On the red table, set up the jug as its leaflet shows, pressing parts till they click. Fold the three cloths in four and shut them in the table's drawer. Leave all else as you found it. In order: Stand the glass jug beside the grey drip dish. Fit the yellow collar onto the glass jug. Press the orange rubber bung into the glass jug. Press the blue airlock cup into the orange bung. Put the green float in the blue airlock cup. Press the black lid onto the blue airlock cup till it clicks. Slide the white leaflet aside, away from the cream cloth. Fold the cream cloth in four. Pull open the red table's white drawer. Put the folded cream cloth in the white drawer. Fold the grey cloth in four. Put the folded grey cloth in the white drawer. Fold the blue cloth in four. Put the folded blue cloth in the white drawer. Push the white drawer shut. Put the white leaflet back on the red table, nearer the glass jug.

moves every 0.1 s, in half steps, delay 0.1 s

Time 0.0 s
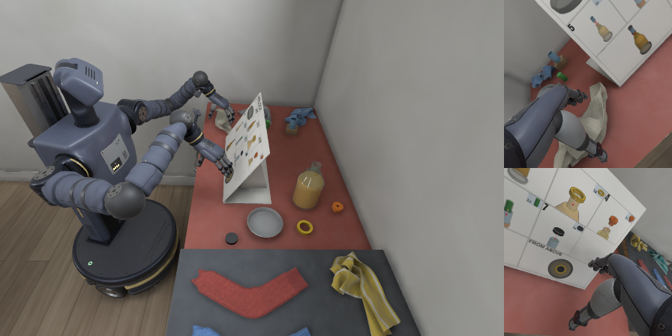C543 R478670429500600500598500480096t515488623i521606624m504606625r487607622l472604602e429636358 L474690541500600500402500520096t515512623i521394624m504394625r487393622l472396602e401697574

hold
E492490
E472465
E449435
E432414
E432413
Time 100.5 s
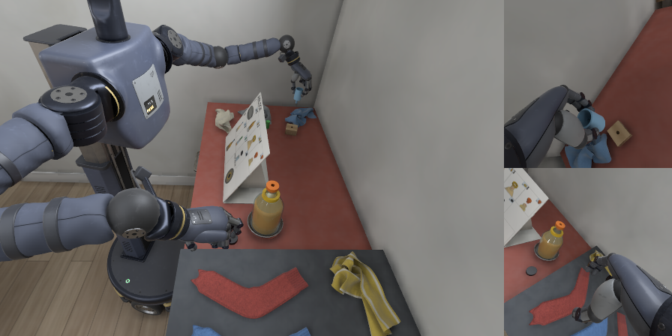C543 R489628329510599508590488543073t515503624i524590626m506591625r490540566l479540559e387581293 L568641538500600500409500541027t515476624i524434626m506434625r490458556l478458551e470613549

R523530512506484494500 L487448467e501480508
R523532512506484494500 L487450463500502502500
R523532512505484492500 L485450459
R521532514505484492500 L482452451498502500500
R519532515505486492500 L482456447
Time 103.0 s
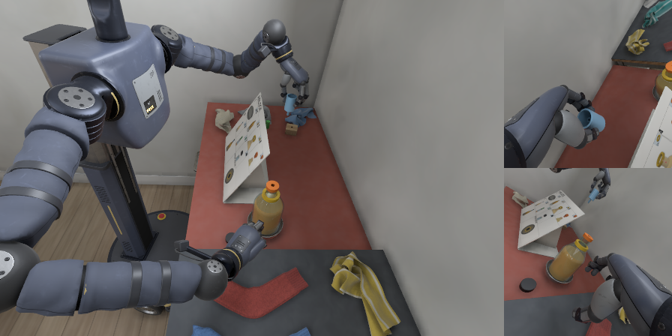C543 R510659345523591536549458576073t515503624i524590626m506591625r490540566l479540559e420594290 L542610453500600500412500548027t515476624i524434625m506434625r490457556l478458551e497612523

L484498425e529482460
L484500427
L485502429
L485504431500502500500
L485504433
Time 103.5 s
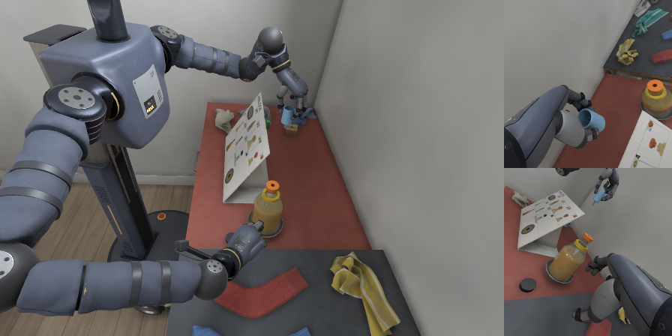C543 R510659345523591536549458576073t515503624i524590626m506591625r490540566l479540559e420594290 L538610433500600500413500550027t515476624i524434625m506434625r490457556l478458551e505609509

L485506435
L485510439498502498500
L487512441
L488516445500502500500
L488518447500502500500
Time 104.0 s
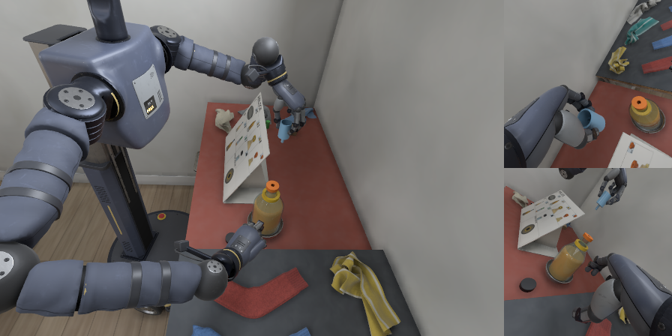C543 R510659345523591536549458576073t515503624i524590626m506591625r490540566l479540559e420594290 L534612416500600500414500551027t515476624i524434625m506434625r490457556l478458551e509609495

L488520451500502500500
L488522453
L491526457500502500500
L491528461
L491530465e501498486
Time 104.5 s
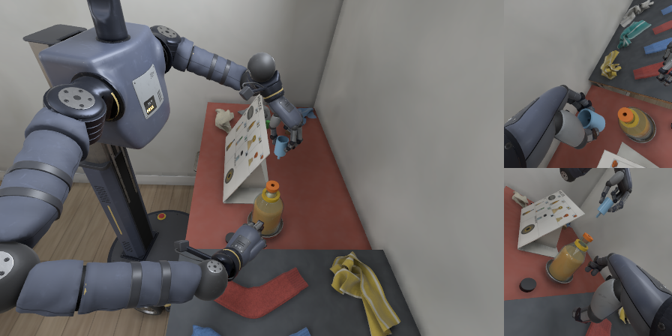C543 R510659345523591536549458576073t515503624i524590626m506591625r490540566l479540559e420594290 L531618402500600500415500553027t515476624i524434625m506434625r490457556l478458551e509611484

L491528467498502500500e506484494
L492528471e508478497
L492528473e506484494
L494524474e501494488
L494522476
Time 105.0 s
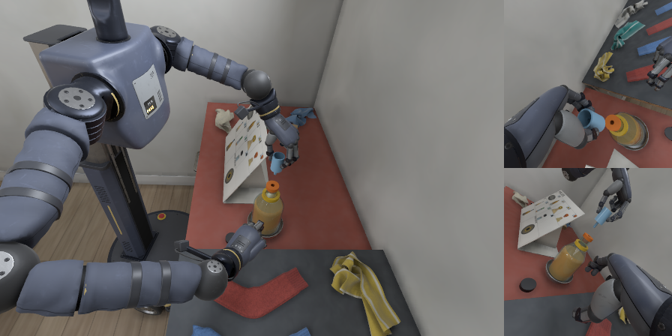C543 R510659345523591536549458576073t515503624i524590626m506591625r490540566l479540559e420594290 L529626393500600500416500554027t515476624i524434625m506434625r490457556l478458551e510608481

L497514486
R500500500
L500500502
hold
Lt504466487i496521492
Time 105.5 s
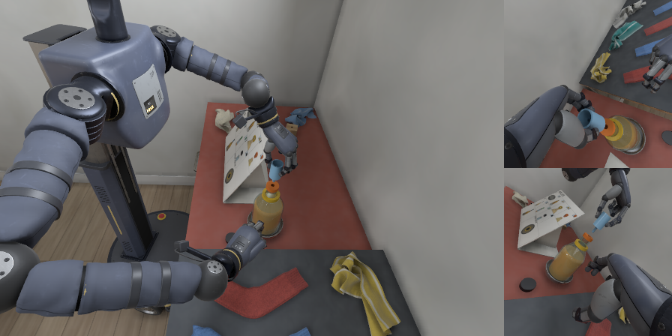C543 R510659345523591536549458576073t515503624i524590626m506591625r490540566l479540559e420594290 L529629390500600500416500554027t515476624i524434625m506434625r490457556l478458551e510609479

hold
hold
R498500498
hold
hold
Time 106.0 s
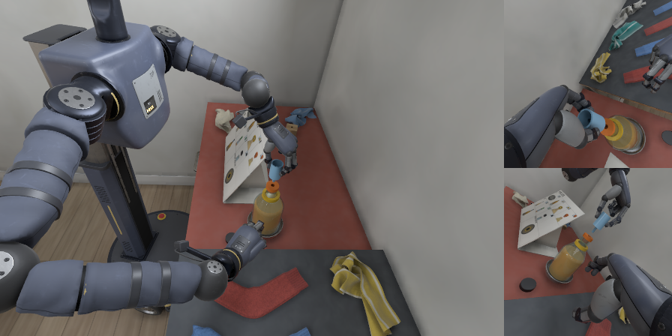C543 R510659344523591536549458576073t515503624i524590626m506591625r490540566l479540559e420594290 L529629390500600500416500554027t517476624i523434625m506435625r490457556l478458551e509609479

hold
L500504500
L500508500
L500510500t502466487i498520492
L500510500
L500512502
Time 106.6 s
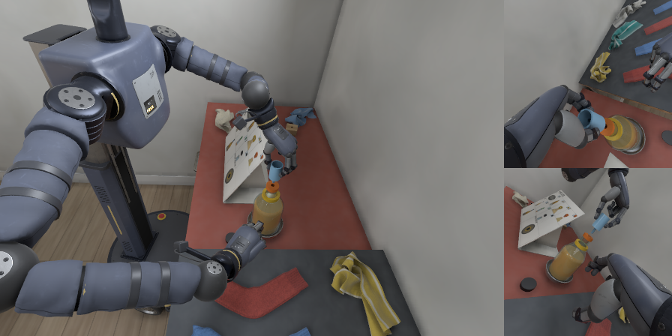C543 R510660344523591536549458576073t515503624i524590626m506591625r490540566l479540559e420594290 L529630390500600500416500554027t517476624i523434625m506435625r490457556l478458551e509610479

L500512502
L500508500
L500506500t501465487i497519493
L498508500
L498508500
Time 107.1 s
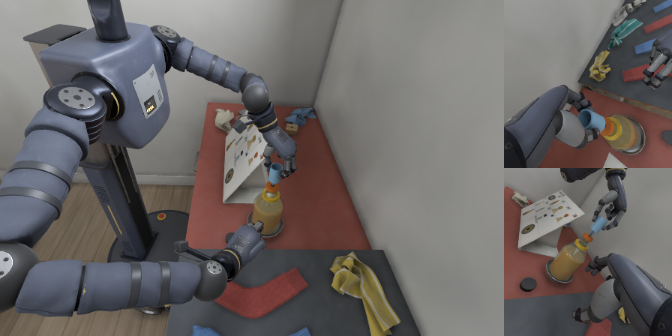C543 R510660344523591536549458576073t515503624i524590626m506591625r490540566l479540559e420594290 L529633390500600500416500554027t516477624i523434625m506435625r490457556l478458551e509611480

L500506500
L500506500
L500508502
L500508502
L500506500
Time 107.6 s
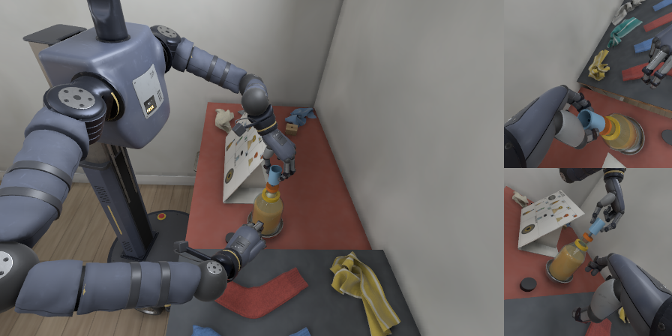C543 R510660344523591536549458576073t515503624i524590626m506591625r490540566l479540559e420594290 L529635390500600500416500553027t515477624i522434625m505435625r490457556l478458551e508612480

L500506500
L500508500
L500508500
hold
hold
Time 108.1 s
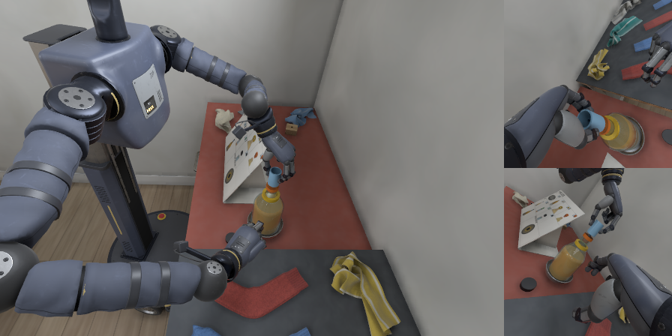C543 R510660344523591536549458576073t515503624i524590626m506591625r490540566l479540559e420594290 L529637390500600500416500554027t515477624i522434625m505435625r490457556l478458551e508613481

hold
L500502500t502458482i498523491m500521489
L500506500t503456481i498524491
L498508500t503456480
L500506502t505456480
L500506502t507456480
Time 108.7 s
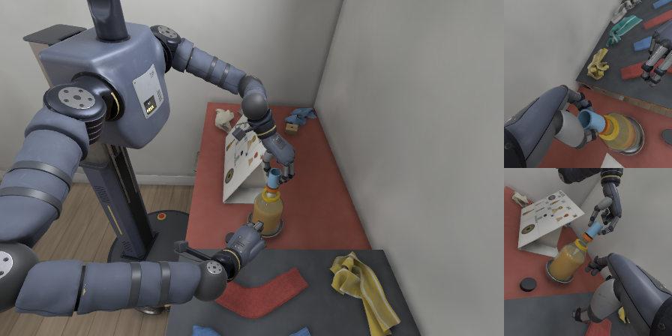C543 R510660344523591536549458576073t515503624i524590626m506591625r490540566l479540559e420594290 L529638390500600500416500554027t512476624i524436625m508434625r490457556l478458551e508614481

L500506500
L500506500
Lt509456480
L500506502
hold
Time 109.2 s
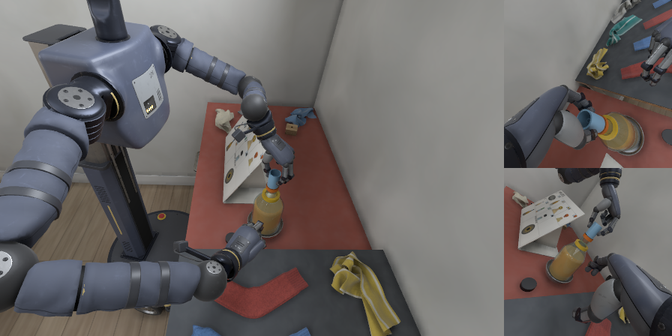C543 R509659344523591536549458576073t515503624i524590626m506591625r490540566l479540559e420594290 L528639390500600500416500554027t512476624i524436625m508434625r490457556l478458551e507615481

hold
L500508502t510455480i496523490
L500510502
L500512500
hold
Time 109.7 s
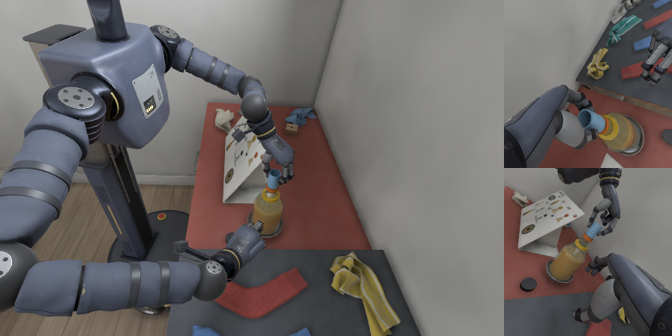C543 R509659344523591536549458576073t515503624i524590626m506591625r490540566l479540559e420594290 L529639390500600499416501554027t514477624i525436625m508434625r490457556l478458551e507615481

L500514500
L500516500
L500518500t509455479i495523490
L500520500
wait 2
L500520502502500502500
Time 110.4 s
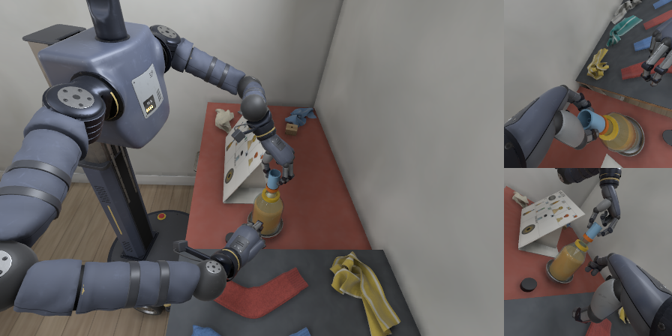C543 R509659344523591536549458576073t515503624i524590626m506591625r490540566l479540559e420594290 L529640390501600499416501554027t514477624i522435625m508435625r490457556l478458551e507615481

hold
Lt510454479i498523491
hold
hold
L500514500
L500510500
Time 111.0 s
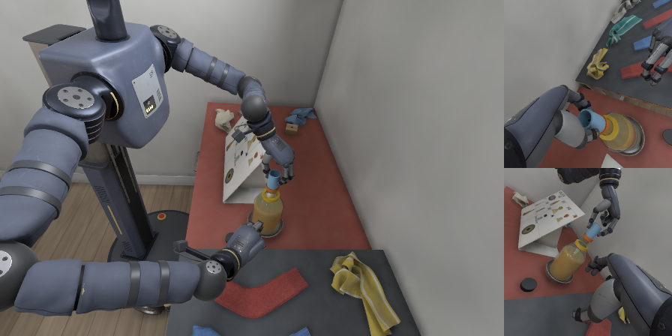C543 R509659344523591536549458576073t515503624i524590626m506591625r490540566l479540559e420594290 L529640390501600500416501554027t516477625i522435625m508435625r490457556l478458551e507615481

L500508500
L498504500
L498502500
L498500500
L498498500
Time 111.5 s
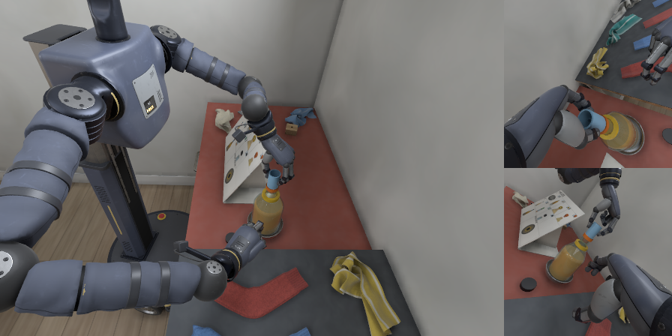C543 R510659344523591536549458576073t515503624i524590626m506591625r490540566l479540559e420594290 L529640390500600500416500554028t517477625i522434625m508435625r490457556l478458551e507615481

L498496500
hold
L500496498
Lt506455479
hold
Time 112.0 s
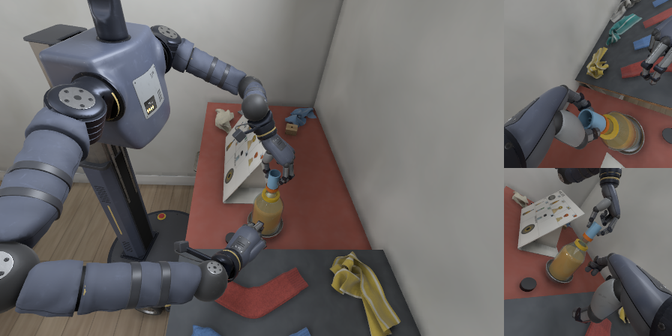C543 R510660344523591536549458576073t515503624i524590626m506591625r490540566l479540559e420594290 L529639390500600500416500554028t517477625i522434625m508435625r490457556l478458551e507615481

hold
L498498500
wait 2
Lt502475493i499512496m498511495
Lt500501500i500501500m500501500
Lt500502500i500499500m501499500
L500500500t501503500i499497500m501497500
Lt501502500i499496500m501496500
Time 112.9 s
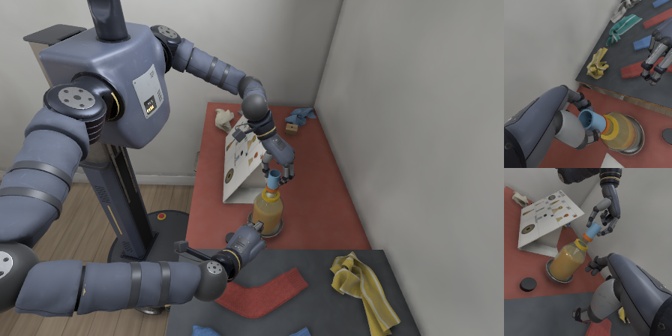C543 R510660344523591536549458576073t515503624i524590626m506591625r490540566l479540559e420594290 L529639390500600500416500554032t517480625i523432626m508433625r490457556l478458551e507615481

Lt500506500i500492500m500492500r500501502l500501501
Lt499511499i501485500m500485500r500503503l501503503
Lt498512500i501485500m500484500r500501505l500501504
Lm498489500r500501504l500501503
Lt499503500l501501505
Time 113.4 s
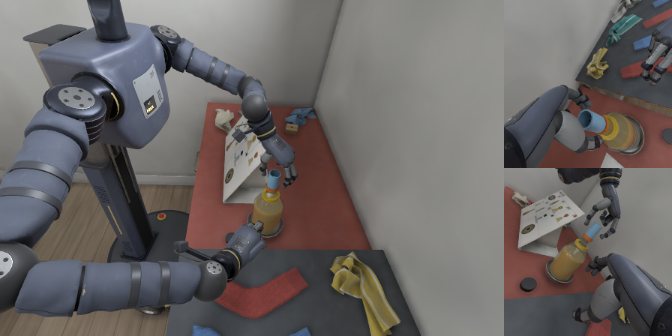C543 R510660344523591536549458576073t515503624i524590626m506591625r490540566l479540559e420594290 L529639390500600500416500554061t516492624i523415626m508416625r490459560l478460554e507615481

Lr500500502
Lr500500502l501500504
Lr500500502l500500502
Lr500500502
Lr500500502
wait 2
L500490500r500500501
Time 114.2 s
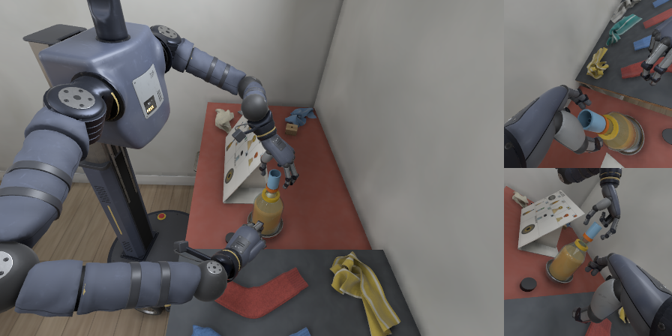C543 R510660344523591536549458576073t515503624i524590626m506591625r490540566l479540559e420594290 L529639390500600500416500554065t515493624i523413626m506414625r490459565l478461560e507615481

L500480500
L498476500
L498474500
L500466500
L500458500e510474495
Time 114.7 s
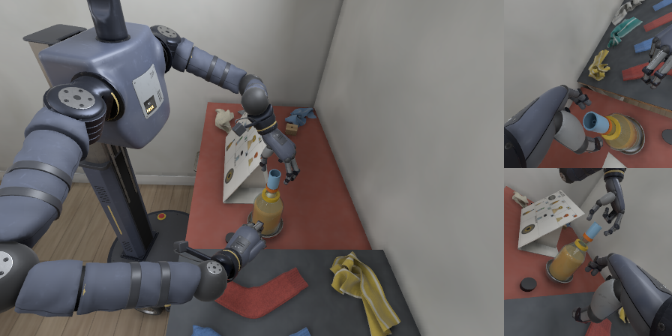C543 R510659344523591536549458576073t515503624i524590626m506591625r490540566l479540559e420594290 L529634390500600500416500554065t515493624i523413626m506414625r490459566l478461560e508612480

L500454500e512468495
L500458500
L500474500
L500490500
hold
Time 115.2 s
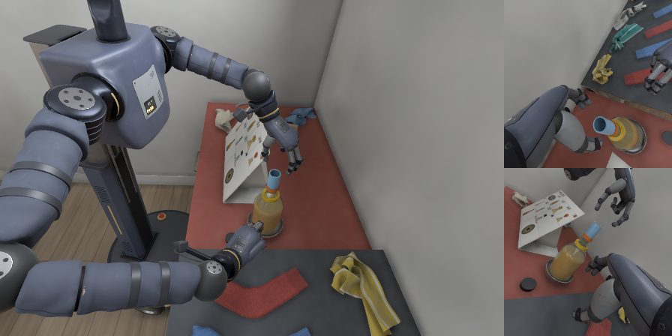C543 R510659344523591536549458576073t515503624i524590626m506591625r490540566l479540559e420594290 L529624390500600500416500554065t515493624i523413626m506413625r490459566l478461560e510606478

hold
L501494516500502500500t500495500i500504500m500505500
L502488530
L503484538t500495500i500504500m500505500
L503484540t500496500i501504500m500504500
